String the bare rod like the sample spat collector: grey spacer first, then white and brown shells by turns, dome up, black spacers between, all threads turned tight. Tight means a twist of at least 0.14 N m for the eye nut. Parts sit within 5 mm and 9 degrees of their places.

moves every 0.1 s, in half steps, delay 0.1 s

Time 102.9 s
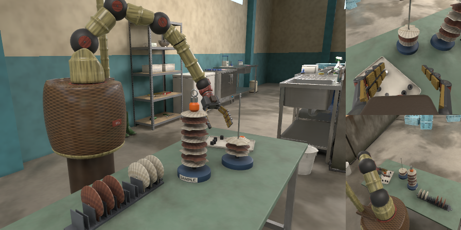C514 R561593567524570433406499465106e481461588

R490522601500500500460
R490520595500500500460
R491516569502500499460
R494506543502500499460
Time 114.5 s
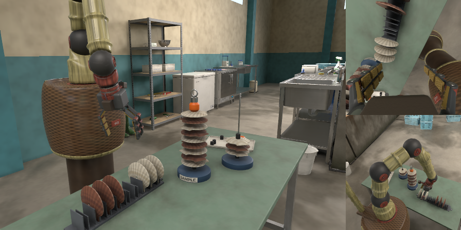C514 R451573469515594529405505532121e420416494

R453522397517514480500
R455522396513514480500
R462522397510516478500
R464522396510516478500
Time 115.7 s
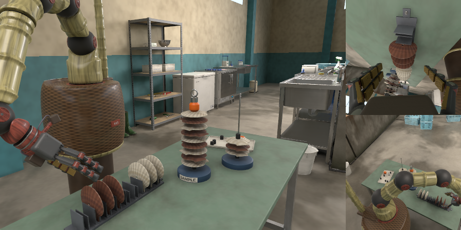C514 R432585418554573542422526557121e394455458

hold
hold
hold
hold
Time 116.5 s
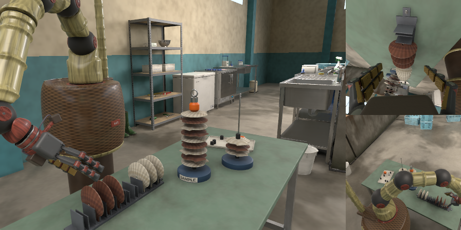C514 R432586419554573542422525557121e394455459

hold
R500508500
R504524499500502500496
R512552497
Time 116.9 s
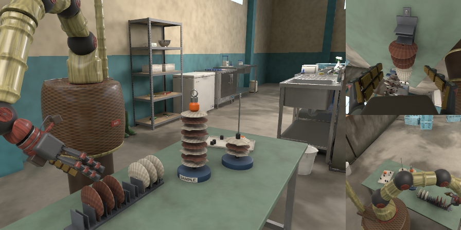C514 R433587419554573541422526557121e394455458

R517572493500500500500
R518580491
R516574489
R510554493
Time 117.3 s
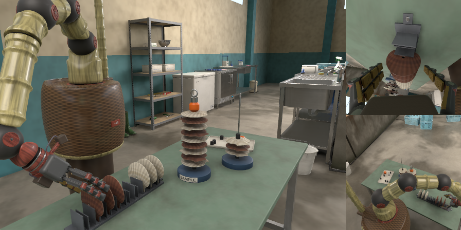C514 R436602417554573542422525557118e396468455

R506532498
R502510501
R501500502
hold
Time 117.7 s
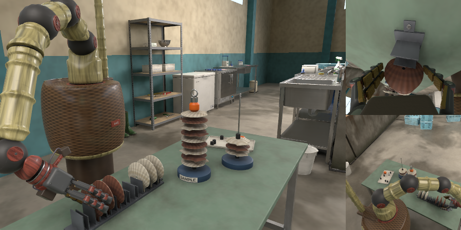C514 R437608416554573542422525557117e397476453

R499498502500500500478
hold
hold
hold
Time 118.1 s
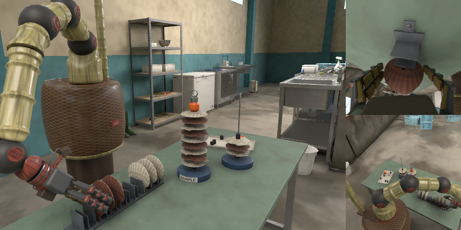C514 R437609416554573542422525557117e397476453

hold
hold
hold
R501496502
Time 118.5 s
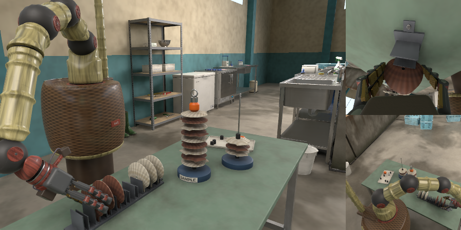C514 R437608416554573542422525557104e397476453

hold
hold
hold
R499478502
R499458502
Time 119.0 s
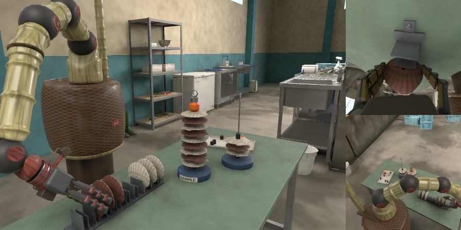C514 R437608416554573542422525557103e397476453

R499424502
R499398502
R500380500
R502376501
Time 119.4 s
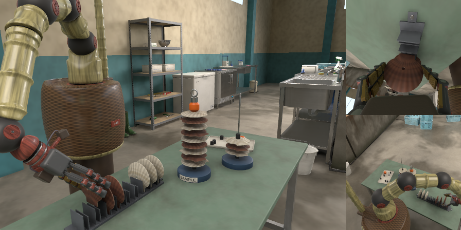C514 R437593416554574541422526557103e397464456

R516380504499496502500
R535386505496494507500
R565406508492490515500
R591428511489486520500
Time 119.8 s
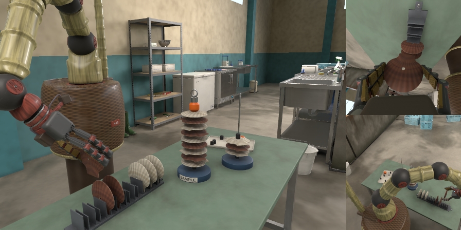C514 R442570416550576540420524555103e400445462

R606452513488482522500
R610462512486482523500
R611466516481482522500
R609464518480482523500
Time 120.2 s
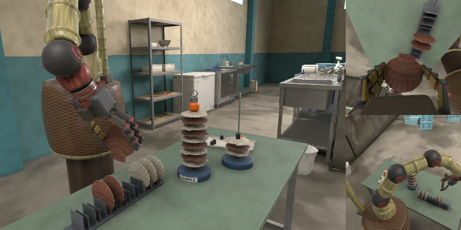C514 R464561418532587537411515543103e416434469

R609464523477484521500
R609466524475484520500
R610466528472484519500
R609466531472484519500
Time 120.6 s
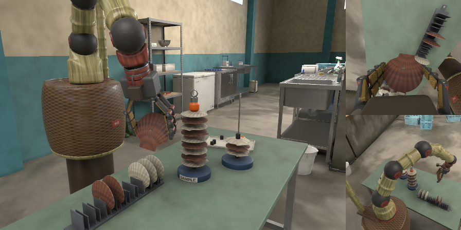C514 R487554423514596525405506530103e433427479

R606466536471484515500
R605466540468482513500
R603466545468482511500
R602468550468482511500
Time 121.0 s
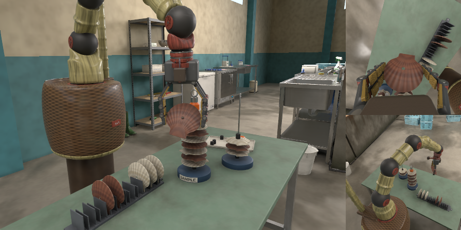C514 R509549430501600505402500517103e447422492

R600468556467482508500
R596470564466482506500
R590470572466482504500
R585470577467482501500
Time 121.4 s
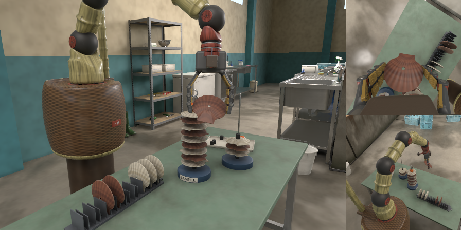C514 R529543442496598481400497506103e458419506

R578474583467480501500
R571476588468480499500
R563478594470480496500
R554478601472478496500
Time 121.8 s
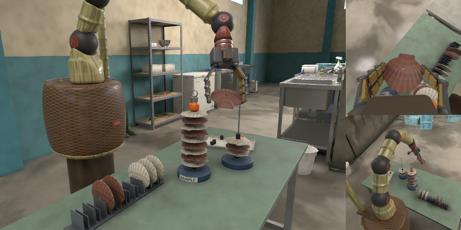C514 R545538459500591459400497493103e464417523

R543482606472478496500
R536484608473478493500
R526488611477478492500
R524488612479478492500
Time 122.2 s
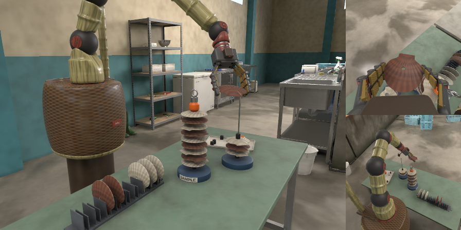C514 R555535482512581442403498478103e465415539

R530492610481480493500
R542496602484484494500
R556500586491490496500
R559504566495494497500
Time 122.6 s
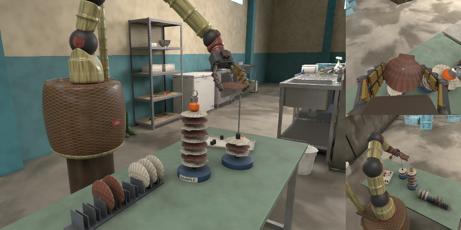C514 R562534504523572434406499466103e464417552

R548502542
R528500525
R512496513
R504494507
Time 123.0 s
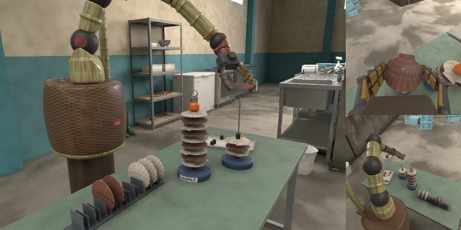C514 R572535513525571434407499464103e470422558

hold
hold
R498498499
hold
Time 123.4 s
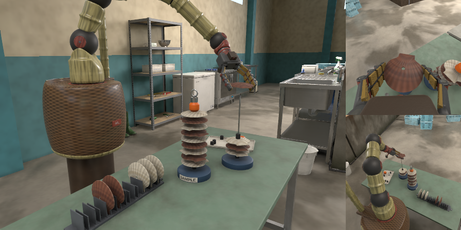C514 R572535513525571434407500464103e470422558

hold
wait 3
R494496495
hold
hold
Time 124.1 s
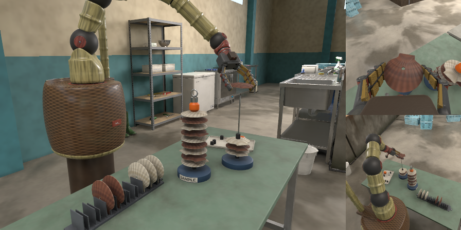C514 R572535513525571434407500464103e470422558

hold
R496512499
R496528499
R495544497
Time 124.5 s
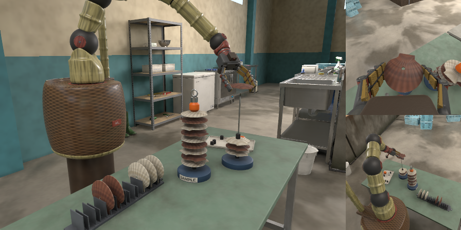C514 R572538513525571434407499464103e471424558

R498544499
R496538499
R496522499
R496506499
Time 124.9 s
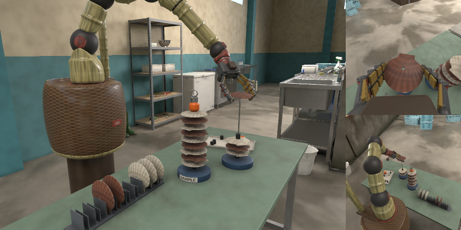C514 R572546513525571434407499464103e474428558

hold
hold
hold
R498510501
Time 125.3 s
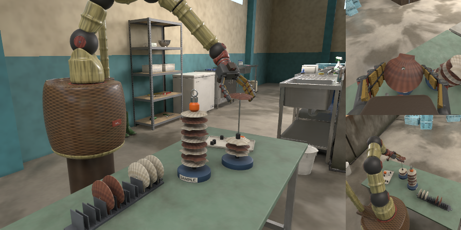C514 R572547512525571434407500464103e474429558

R498528501
R496556499
R496578499
R496594499
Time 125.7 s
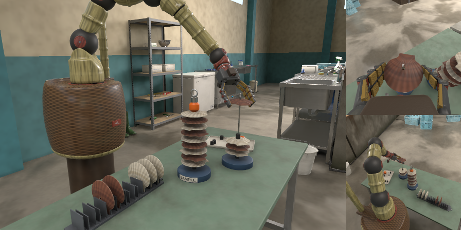C514 R572555513525571434407499464103e476433558

R498596501
R496598501
R494596500
R494584500
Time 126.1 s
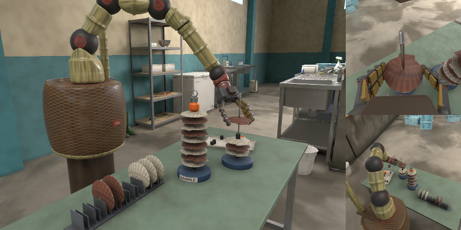C514 R572576513524571434406499465103e483447558

R496568499
R498548501
R498530501500498500514
hold
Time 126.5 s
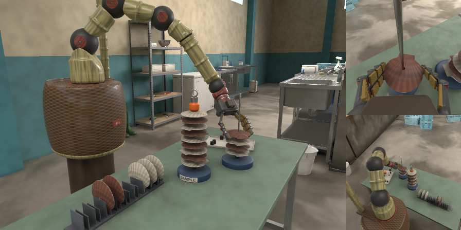C514 R572590513525571434407499464103e486461558

R496500499
R496496499
hold
hold
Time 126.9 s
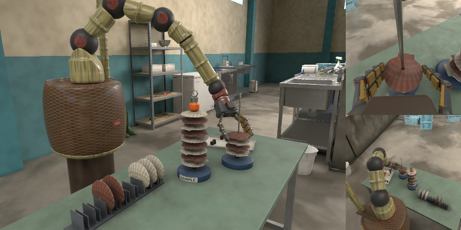C514 R572591513525571434407499464113e486461558

hold
hold
R493490510
R486480525
R479464548
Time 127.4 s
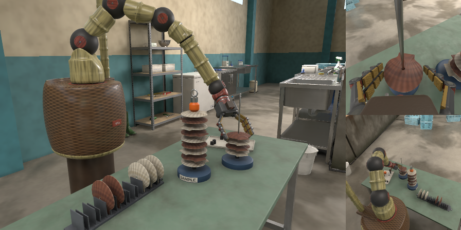C514 R572591513525571434407499464118e486460558

R472452569
R471452586500496500500
R479462594500492500460
R495488597500482500460
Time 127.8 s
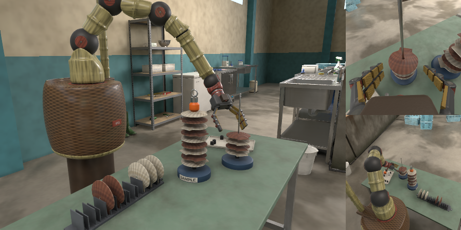C514 R567583526526571434407500462118e482452565

R510510597500472500460
R521526594501466502500
R525532593500464500460
R524534591502462499460e504532536
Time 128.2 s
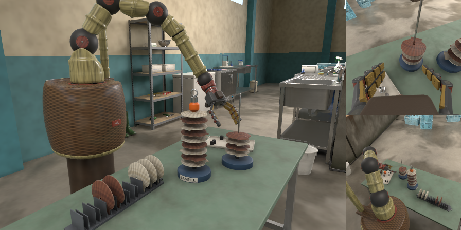C514 R568584546537570439415499447108e479452575

R522534591502462499460e506532534
R526532590502462499460
R524536591500462500460
R526530588502462499460
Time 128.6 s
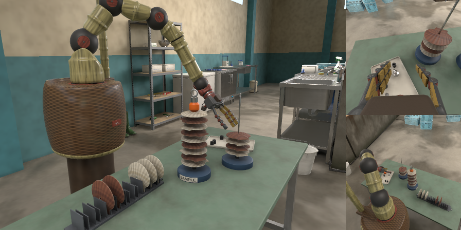C514 R574592565551571451431499427073e479457582

R522530581502464499467
R516522562502472499500
R510512541502482499500
R503504518
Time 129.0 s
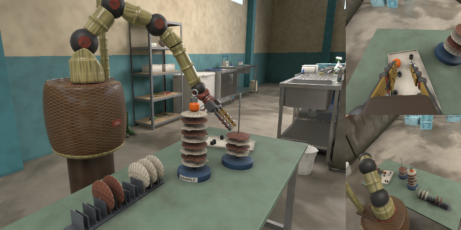C514 R579598582561571464450499413036e478464586

R499498504
hold
hold
hold
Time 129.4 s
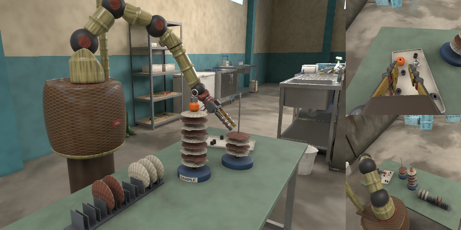C514 R579599584562571467453499412031e478465587

R501510498
R507528496
R510554493
R512564492
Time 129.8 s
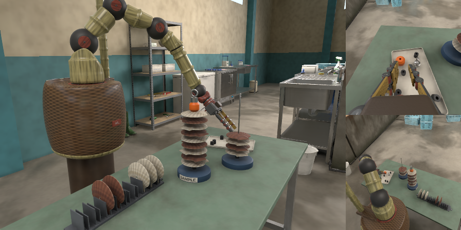C514 R581603584562571467453499412030e479468587

R505556494
R501532498
R496512499
R496500499
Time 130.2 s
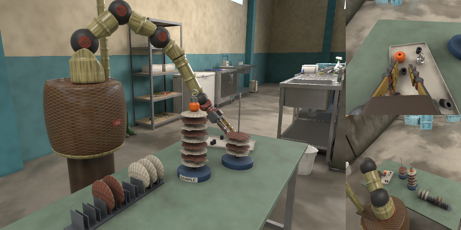C514 R582614583562571466453499412031e481479587

hold
R498496501499498498479
hold
R498496499500500500500
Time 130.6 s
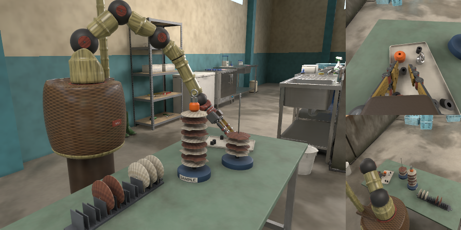C514 R582614583563570467454499411031e481479586

hold
hold
hold
hold
